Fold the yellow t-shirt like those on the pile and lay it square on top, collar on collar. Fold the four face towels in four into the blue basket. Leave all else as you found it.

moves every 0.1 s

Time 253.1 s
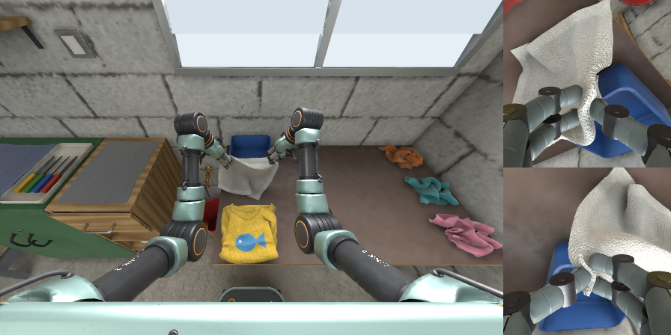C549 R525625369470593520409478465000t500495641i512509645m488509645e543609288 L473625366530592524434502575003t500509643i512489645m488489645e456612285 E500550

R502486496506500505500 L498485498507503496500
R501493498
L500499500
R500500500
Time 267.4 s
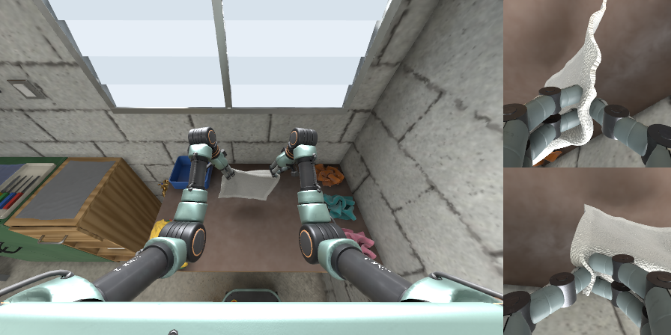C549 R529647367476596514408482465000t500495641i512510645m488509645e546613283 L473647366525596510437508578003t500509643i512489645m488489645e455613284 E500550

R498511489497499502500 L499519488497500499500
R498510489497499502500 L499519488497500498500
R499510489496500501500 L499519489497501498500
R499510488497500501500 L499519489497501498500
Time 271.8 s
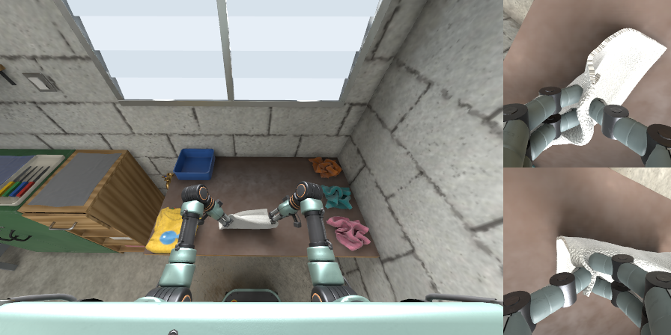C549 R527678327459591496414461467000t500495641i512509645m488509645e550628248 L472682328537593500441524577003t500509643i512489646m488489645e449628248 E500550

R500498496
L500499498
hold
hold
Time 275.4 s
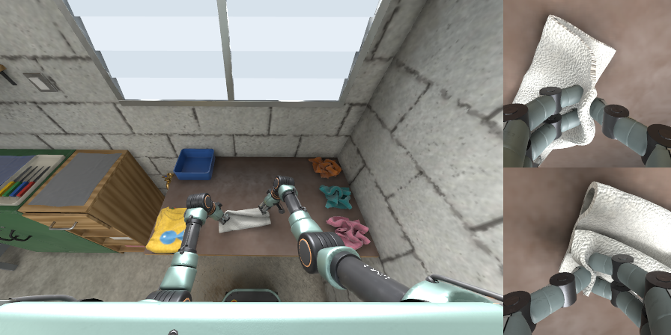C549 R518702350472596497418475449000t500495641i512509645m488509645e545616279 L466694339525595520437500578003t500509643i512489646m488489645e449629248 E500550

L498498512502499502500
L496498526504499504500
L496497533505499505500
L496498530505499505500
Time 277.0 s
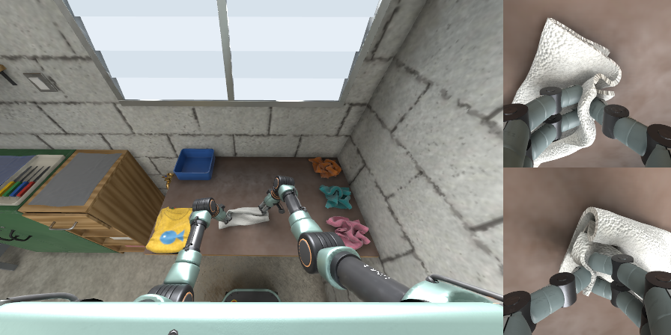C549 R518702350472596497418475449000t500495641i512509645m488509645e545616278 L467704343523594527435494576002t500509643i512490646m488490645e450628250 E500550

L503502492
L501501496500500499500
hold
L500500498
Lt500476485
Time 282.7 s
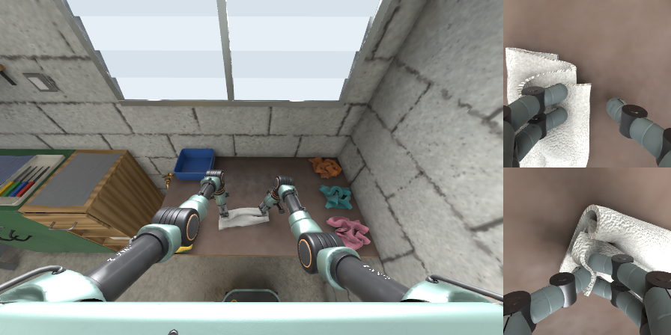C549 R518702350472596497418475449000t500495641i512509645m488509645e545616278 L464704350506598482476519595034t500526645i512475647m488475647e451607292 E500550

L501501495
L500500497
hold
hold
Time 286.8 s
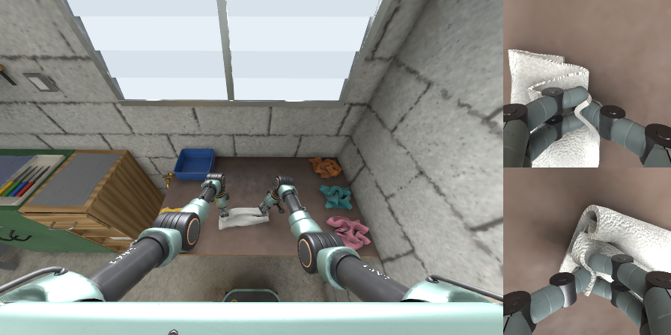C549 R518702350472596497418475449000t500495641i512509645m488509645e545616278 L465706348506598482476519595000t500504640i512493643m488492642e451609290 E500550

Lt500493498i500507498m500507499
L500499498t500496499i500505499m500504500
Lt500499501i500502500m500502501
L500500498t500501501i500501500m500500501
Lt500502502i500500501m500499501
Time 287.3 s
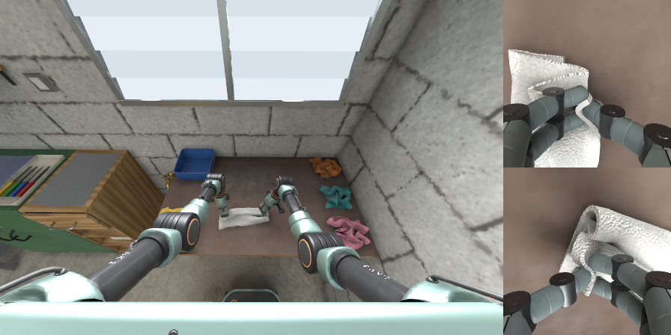C549 R518702350472596497418475449000t500495641i512509645m488509645e545616278 L465706348506598482476519595000t500505642i512492644m488492644e451609290 E500550

Lt500503502i500499501m500498501
Lt500503502i500499501
L500500497i500499501m500498501
Lt500502501i500498501
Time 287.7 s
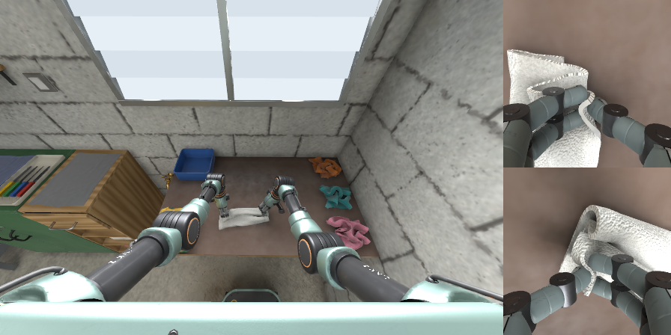C549 R518702350472596497418475449000t500495641i512509645m488509645e545616278 L465707348506598482476519595000t500509644i512492645m488491645e451608290 E500550

L500499497
Lm500497501
hold
L501500496t500502501i500497502m500497502
Lt500500501i500498501m500498501
Lt500495498i500502499m500501500
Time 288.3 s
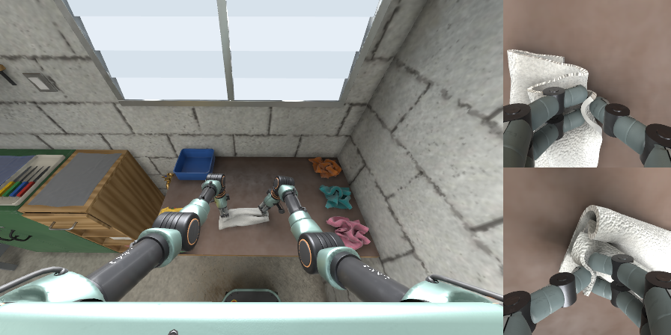C549 R518702350472596497418475449000t500495641i512509645m488509645e545616278 L465707348506598482476519595002t500511645i512492645m488491645e451609290 E500550

Lt500490496i500505498m500505499
L500499496
L500499496t500485492i500510496m500510496
Lt500476485i500518491m500517491
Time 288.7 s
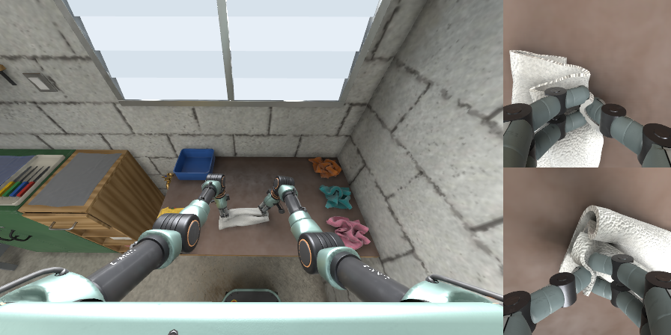C549 R518702350472596497418475449000t500495641i512509645m488509645e545616278 L465706348506598482476519595000t500507643i512494644m488494644e451609289 E500550

L501500497t500474483i500520490m500519490
hold
L500499497
hold
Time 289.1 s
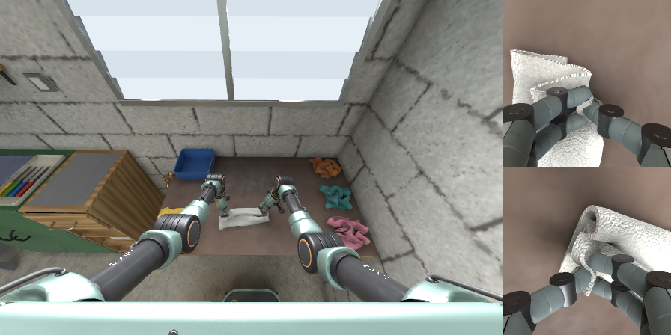C549 R518702350472596497418475449000t500495641i512509645m488509645e545616278 L465706348506598482476519595000t500505642i512495644m488495644e451610289 E500550

hold
hold
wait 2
R501494500499501501500 L501493499501500499500
R501489501498502501500 L501487500503500498500
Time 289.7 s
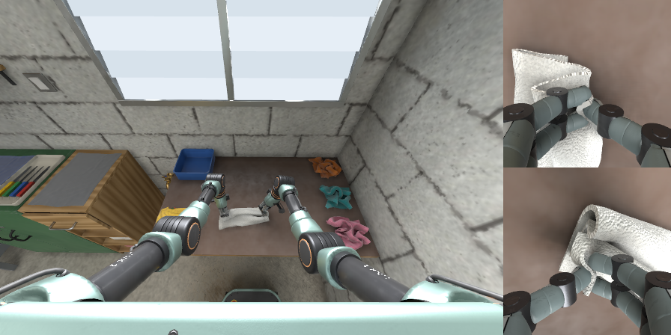C549 R519701350472596496418474450000t500495641i512509645m488509645e545616278 L465705348507598483476518595000t500505642i512495644m488495644e451611287 E500550

R501486501498502501500 L501483501504500498500
R501487500498502501500 L501481502504500498500
R502488500497503501500 L501481502503500498500
R502486503497503501500 L501482503503500498500
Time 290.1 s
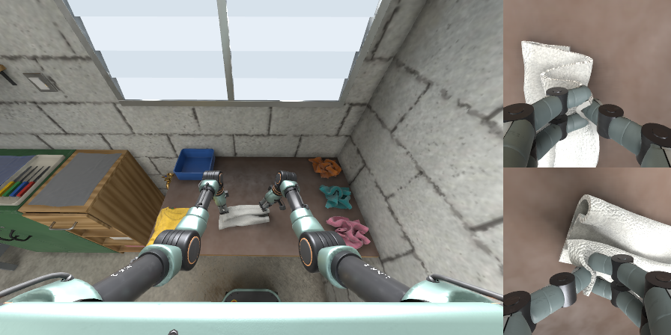C549 R519696351470595494416471454000t500495641i512509645m488509645e546616279 L466698349510599488476514596000t500505642i512495644m488495644e451616281 E500550

R503482505499503501500 L501479506503500498500
R503476507501503501500 L502474508504500498500
R504474506501504500500 L502472508504500498500
R504473506501504500500 L503472508504500497500
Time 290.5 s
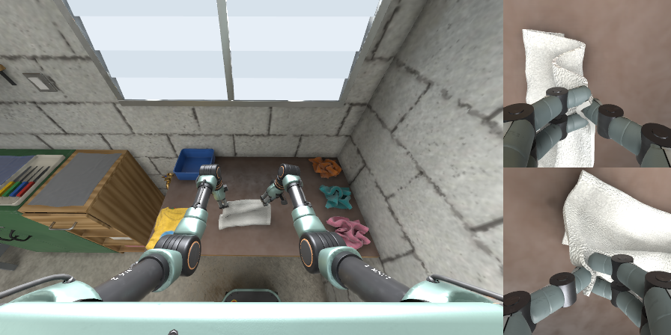C549 R520687354469595496414470458000t500495641i512509645m488509645e546616278 L466688353513599494477509597000t500505642i512495644m488495644e452618278 E500550

R504474507501504500500 L502472509503499497500
R504474508501504500500 L502472510503499497500
R504474509501504500500 L502472510504500498500
R504475508501503500500 L502474508503500498500
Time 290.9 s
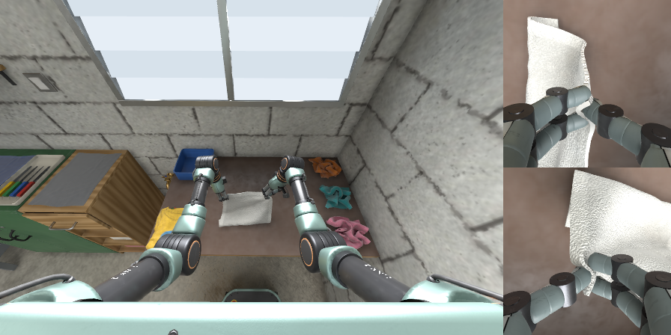C549 R522676358469595499412471463000t500495641i512509645m488509645e546616279 L467677357517599499476505597000t500504642i512495644m488495644e452617278 E500550

R502483504501502500500 L502483504502500499500
hold
R500499498 L500499499
hold
hold
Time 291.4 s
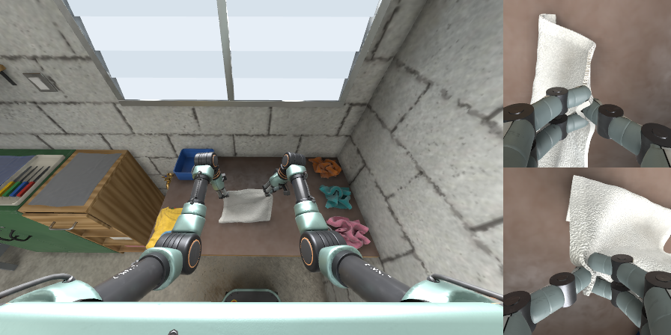C549 R522674359469595500412471463000t500495641i512509645m488509645e546616279 L468674358517598500476505597000t500504642i512495644m488495644e452617278 E500550

L500499499
hold
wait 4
R501488501500502499500 L501488502502500499500
R502477503500504499500 L502477505503500498500
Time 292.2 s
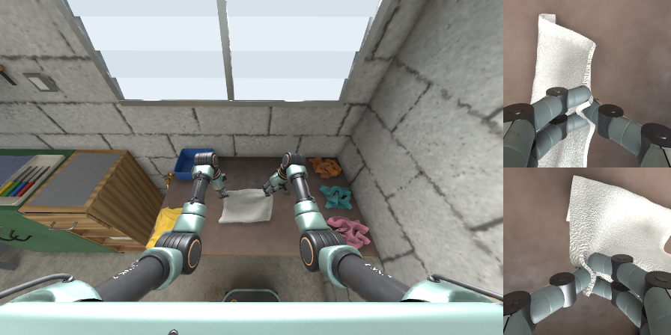C549 R523672359469595500411471464000t500495641i512509645m488509645e546616279 L468673358518598500476504597000t500504642i512495644m488495644e452617278 E500550

R503471505501504499500 L502470506504499498500
R503473504500504499500 L502472506504499499500
R503472505500504499500 L503471506504500499500
R503471505500505499500 L503471507504500499500
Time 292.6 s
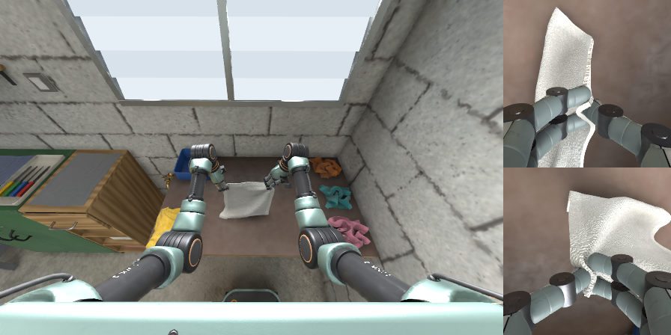C549 R524661362471596502409473470000t500495641i512509645m488509645e545615281 L469661362520598506476499597000t500504642i512495644m488495644e453616279 E500550

R504472505500505498500 L502472507503499499500
R503473506500504498500 L502473507503499499500
R503475509502504498500 L503475510503500499500
R502480511504503498500 L503479512503500499500
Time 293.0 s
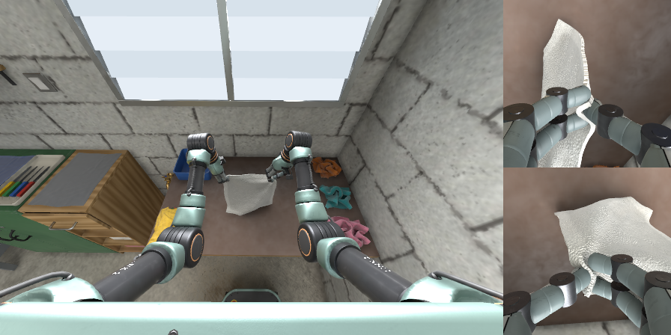C549 R525650365474596505406476475000t500495641i512509645m488509645e545612284 L470650366521597511475495597000t500504642i512495645m488495644e454614282 E500550

R502481514506503497500 L503481514503500500500
R502481514506503497500 L503481515504500500500
R503481514506503497500 L503482514504500500500
R503482513506503497500 L502482513503499500500
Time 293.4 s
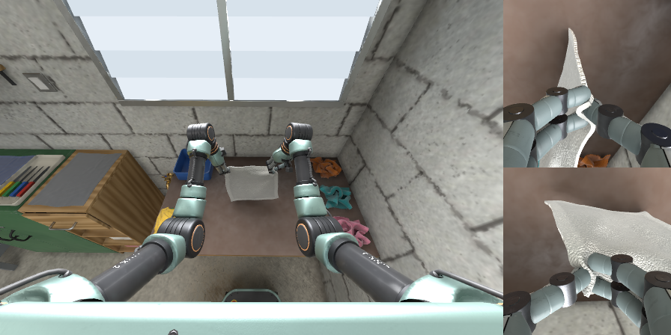C549 R526643371478597514404481478000t500495641i512509645m488509645e543610286 L471643372521596515475490596000t500504642i512495645m488495644e454610287 E500550

R502488508 L501487508502499500500
hold
R500499499501501500500
R500499498
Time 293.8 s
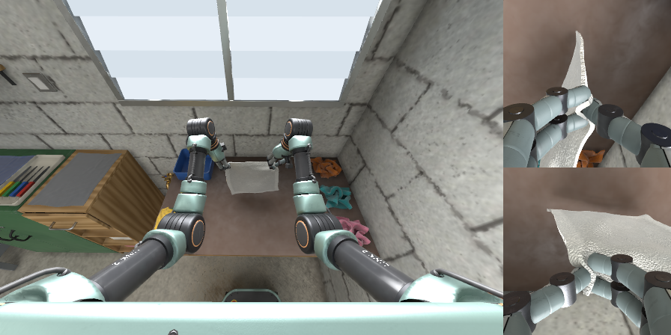C549 R527640374480596518404484479000t500495641i512509645m488509645e543609287 L471640374521596517474489596000t500504642i512495645m488495644e454609289 E500550

R500499498500500500500
hold
hold
hold
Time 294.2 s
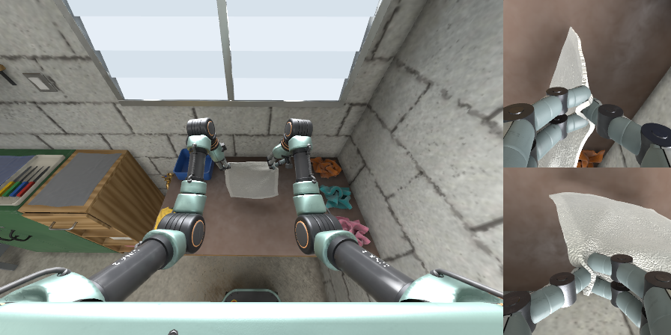C549 R527640374480596518404484479000t500495641i512509645m488509645e543609287 L471640374521596517474489596000t500504642i512495645m488495644e454609289 E500550

hold
L500499499
hold
L500500499
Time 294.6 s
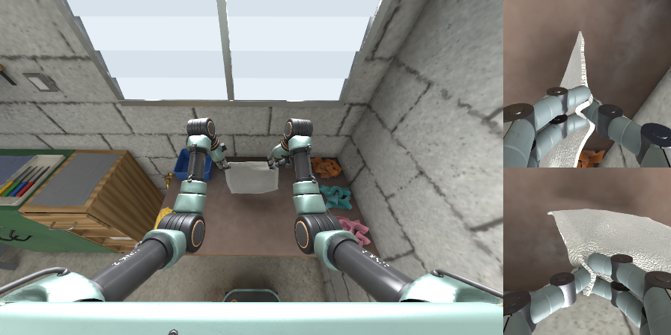C549 R527640374480596518404484479000t500495641i512509645m488509645e543609287 L471640375521596517474489596000t500504642i512495645m488495644e454609289 E500550

hold
L500499499
hold
hold
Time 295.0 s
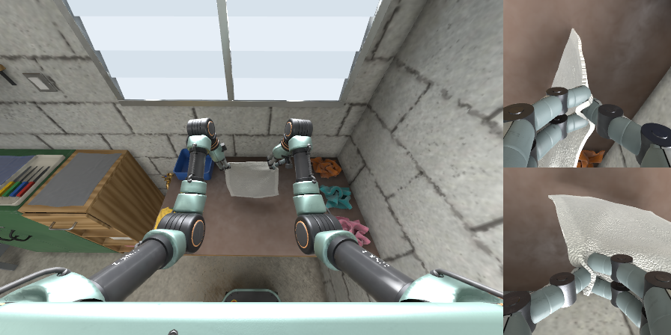C549 R527640374480596518404484479000t500495641i512509645m488509645e543609287 L471640375521596517474489596000t500504642i512495645m488495644e454609289 E500550

hold
hold
hold
hold
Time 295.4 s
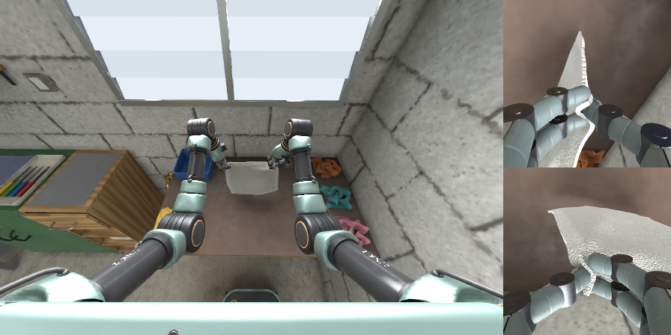C549 R527640374480596518404484479000t500495641i512509645m488509645e543609287 L471640375521596517474489596000t500504642i512495645m488495644e454609289 E500550

hold
hold
hold
hold
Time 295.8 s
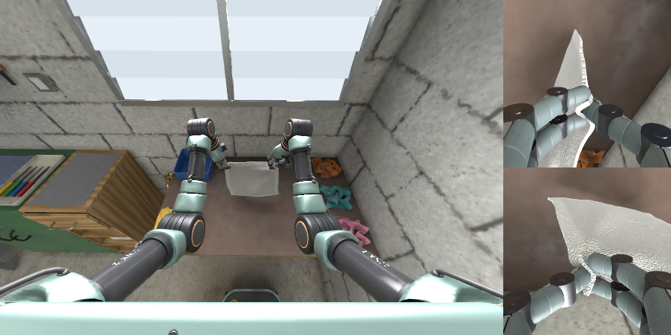C549 R527640374480596518404484479000t500495641i512509645m488509645e543609287 L471640375521596517474489596000t500504642i512495645m488495644e454609289 E500550

hold
hold
hold
hold
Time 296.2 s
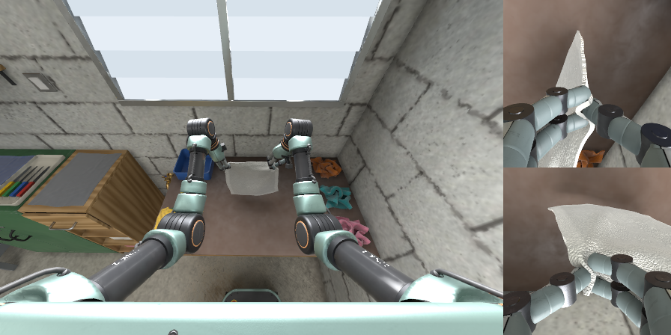C549 R527640374480596518404484479000t500495641i512509645m488509645e543609287 L471640375521596517474489596000t500504642i512495645m488495644e454609289 E500550

hold
hold
hold
hold
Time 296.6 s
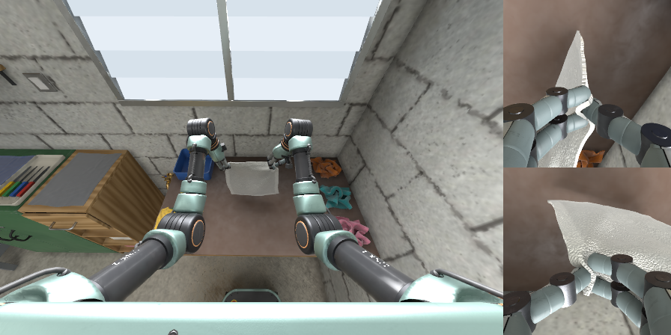C549 R527640374480596518404484479000t500495641i512509645m488509645e543609287 L471640375521596517474489596000t500504642i512495645m488495644e454609289 E500550

hold
hold
hold
hold
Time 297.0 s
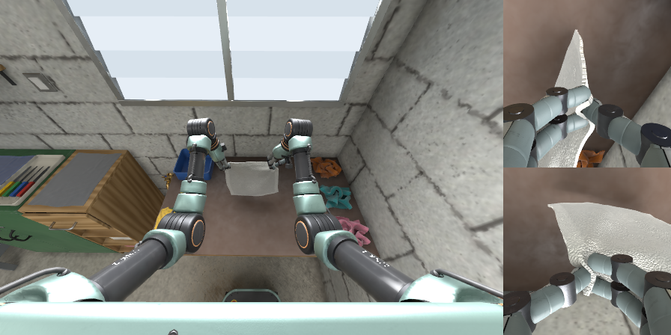C549 R527640374480596518404484479000t500495641i512509645m488509645e543609287 L471640375521596517474489596000t500504642i512495645m488495644e454609289 E500550

hold
hold
hold
hold
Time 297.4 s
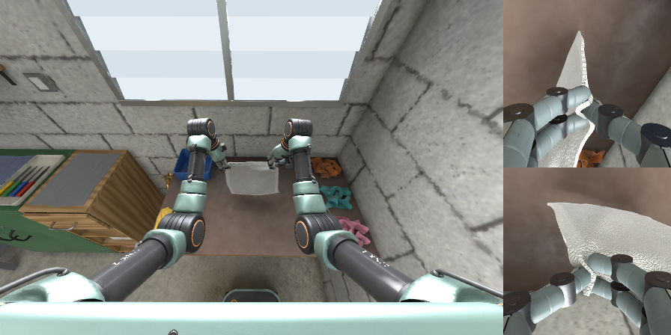C549 R527640374480596518404484479000t500495641i512509645m488509645e543609287 L471640375521596517474489596000t500504642i512495645m488495644e454609289 E500550

hold
hold
hold
hold
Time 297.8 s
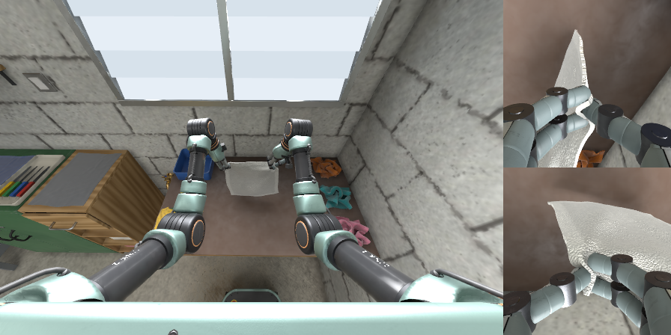C549 R527640374480596518404484479000t500495641i512509645m488509645e543609287 L471640375521596517474489596000t500504642i512495645m488495644e454609289 E500550

hold
hold
hold
hold
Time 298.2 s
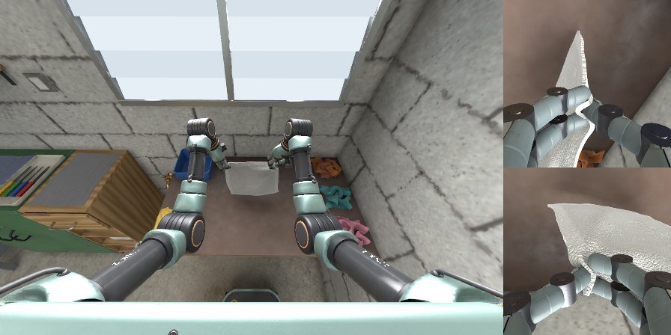C549 R527640374480596518404484479000t500495641i512509645m488509645e543609287 L471640375521596517474489596000t500504642i512495645m488495644e454609289 E500550

hold
hold
hold
hold
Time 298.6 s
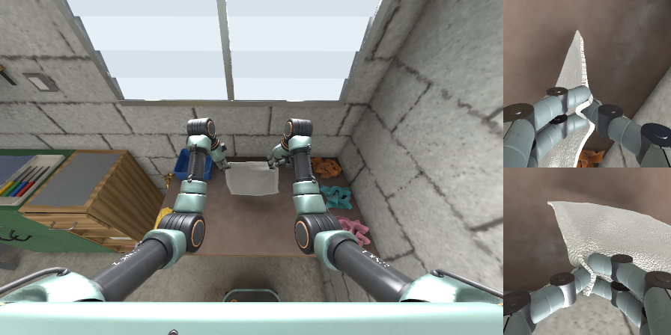C549 R527640374480596518404484479000t500495641i512509645m488509645e543609287 L471640375521596517474489596000t500504642i512495645m488495644e454609289 E500550

hold
hold
hold
R500505494499500501500 L500505494499501499500
R500512489498500502500 L500511489498501498500
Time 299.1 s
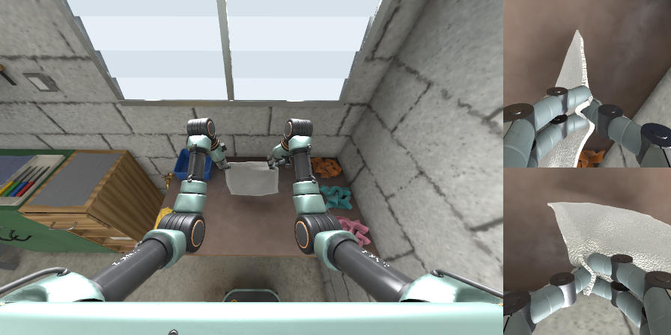C549 R527642372479596517404483479000t500495641i512509645m488509645e543610286 L471642373522596516474490596000t500504642i512495645m488495644e454610287 E500550

R501515486498500503500 L500515486498501498500
R500514486498499503500 L501514485498501498500
R500513484497499503500 L500514483498501498500
R500513482496499503500 L500513482497500498500
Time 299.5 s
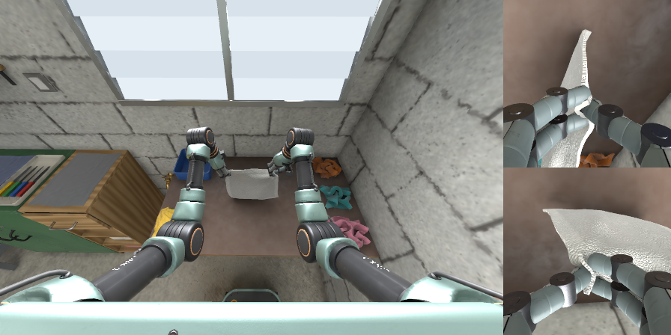C549 R527647368475596513405478479000t500495641i512509645m488509645e544613283 L472647368525596513475493597000t500504642i512495645m488495644e453613284 E500550

R500513481495500503500 L500512482497500498500
R500513481495499503500 L500512481497501498500
R501512482495499503500 L499512481497501498500
R501512481496499503500 L500512481497500498500
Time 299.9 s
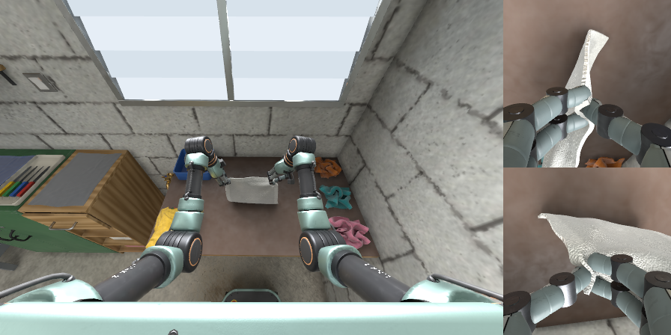C549 R527653360471595507406473479000t500495641i512509645m488509645e546616279 L471653361527596509476498597000t500504642i512495645m488495644e453617279 E500550

R500514481498500503500 L500514481498500498500
R500516481500500504500 L500516481499500498500
R500517481501500504500 L499517481500500498500
R500517480501500504500 L499517481500500498500
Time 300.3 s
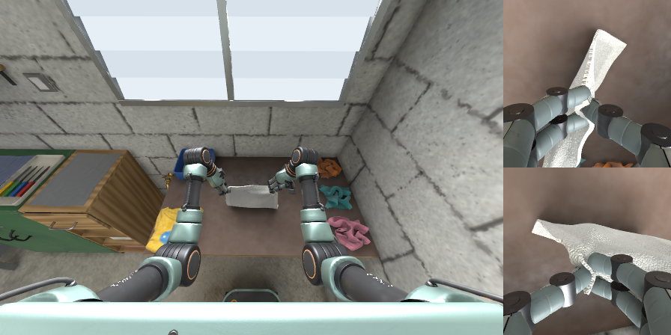C549 R527660353466594505408468480000t500495641i512509645m488509645e548621271 L471660354530595507476501597000t500504642i512495645m488495644e452621271 E500550

R500517481501500504500 L499517481500500498500
R501517481501500504500 L500517481500500497500
R501517481501500503500 L500517481
R500517481501500503500 L500517481500500498500
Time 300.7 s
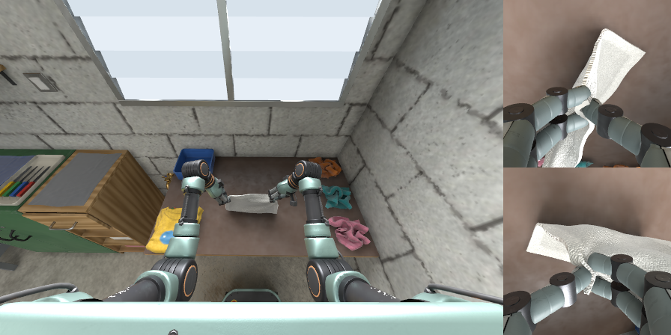C549 R527668344461592507409463479000t500495641i512509645m488509645e550625260 L471668345533594507476502597000t500504642i512495645m488495644e450625262 E500550

R500518481 L500518481500501498500
R500519480 L500519480500501498500
R500519480499500500500 L499519480500500498500
R500518480 L499518480
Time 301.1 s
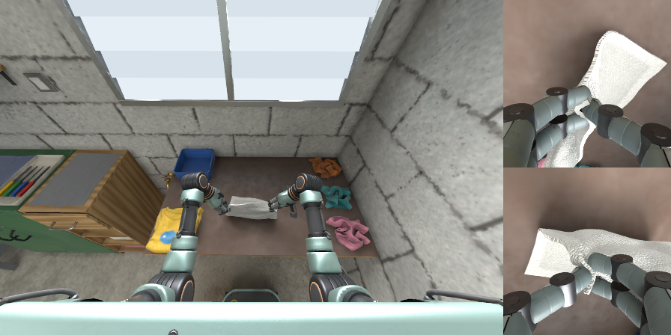C549 R526675338460591507410462479000t500495641i512509645m488509645e550627254 L471675339536593506476502597000t500504642i512495645m488495644e449627256 E500550

R500518481499500500500 L500518480500500499500
R500519480499500500500 L500519481500500499500
R500519481498500500500 L500519481500500499500
R500517482 L499518481500500499500
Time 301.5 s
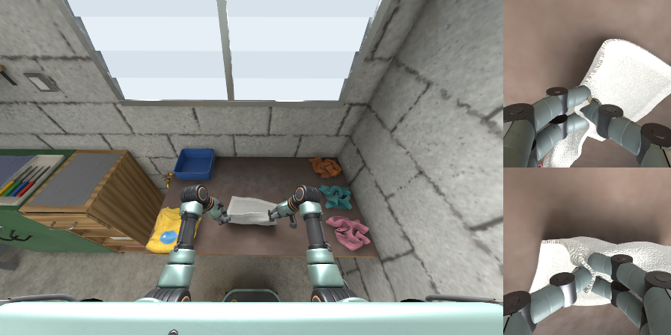C549 R526683330459591505410461480000t500495641i512509645m488509645e550629248 L471683331537593506476503597000t500504642i512495645m488495644e448629248 E500550

R500510488 L500510488
L500503495
hold
hold
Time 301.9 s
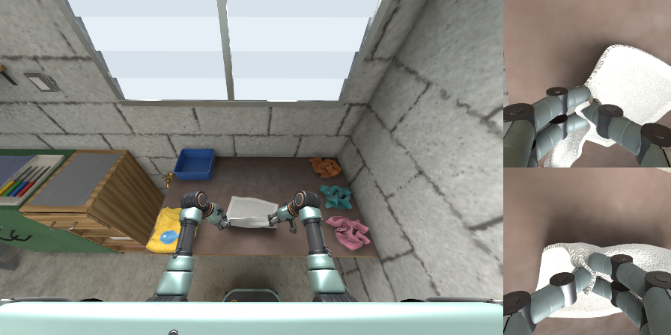C549 R526686327460591504410461480000t500495641i512509645m488509645e550629245 L471686328538592507476503597000t500504642i512495645m488495644e448629245 E500550

hold
hold
R500499499
hold
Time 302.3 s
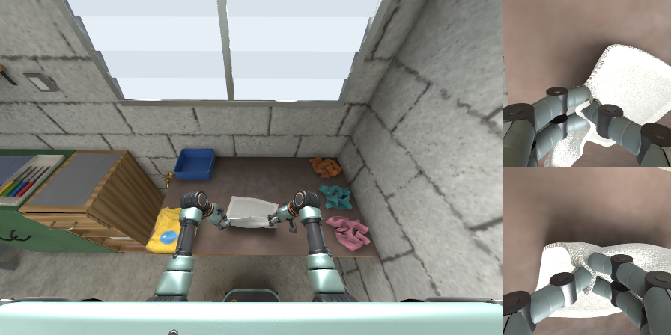C549 R526686327460591504410461480000t500495641i512509645m488509645e550629245 L471686328538592506476503597000t500504642i512495645m488495644e448629245 E500550

R500502498501500500500 L500500502499500500500
R500506496503500500500 L501501506497500501500
R500510493504500500500 L501502510496501502500
R500510492504501500500 L501502510496501503500
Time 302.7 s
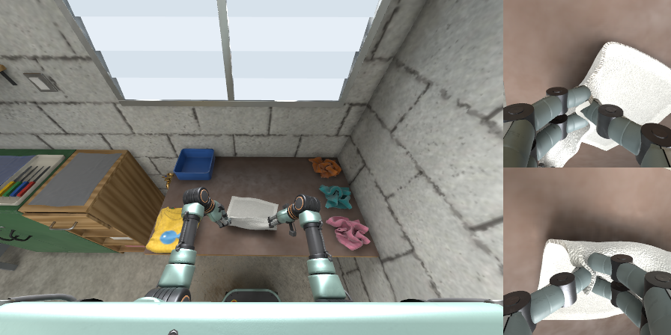C549 R526689326460591508410462479000t500495641i512509645m488509645e550629243 L471687331536593502477507597000t500504642i512495645m488495644e448628249 E500550

R500508494504501500500 L500501508496501503500
L500500503
hold
hold
hold
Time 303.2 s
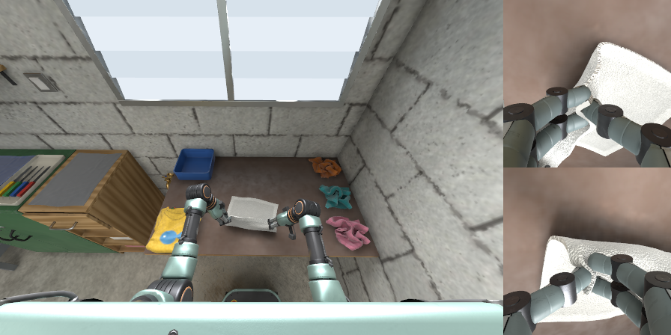C549 R526691325460591511410463478000t500495641i512509645m488509645e550629240 L471687333534594499477509597000t500504642i512495645m488495644e449628254 E500550

hold
B504499500
B515498499
B531496497
R501501503 B541495497
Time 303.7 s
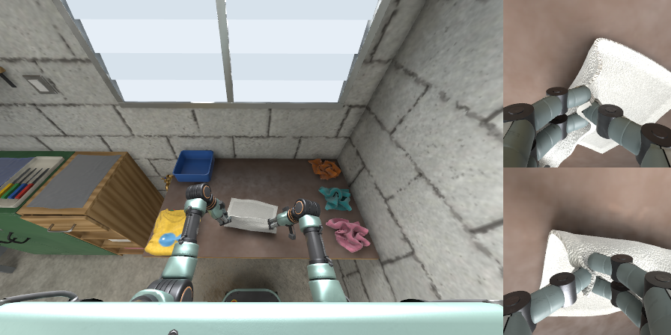C549 R526690327460591511410463478000t500495641i512509645m488509645e550629246 L471687334534594500477508597000t500504642i512495645m488495644e450628260 E500550

B542495497
B533496498
B518497498
hold
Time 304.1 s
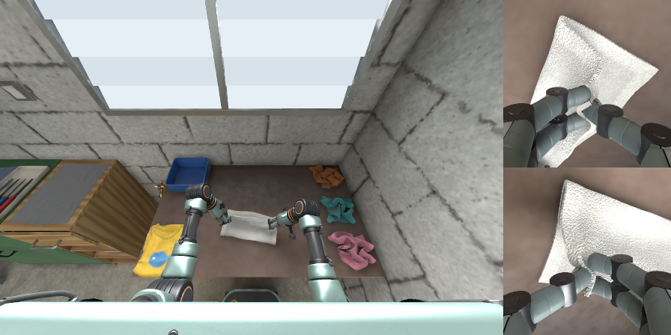C550 R526691323460591510410462479000t500495641i512509645m488509645e549629235 L471688330534594498477510597000t500504642i512495645m488495644e449627249 E500550

hold
hold
hold
hold
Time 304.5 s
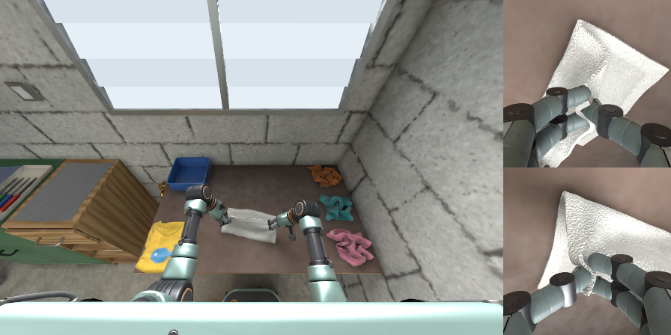C549 R526690326460591511410463478000t500495641i512509645m488509645e550629242 L471687334534594500477508597000t500504642i512495645m488495644e449628256 E500550

hold
hold
hold
hold
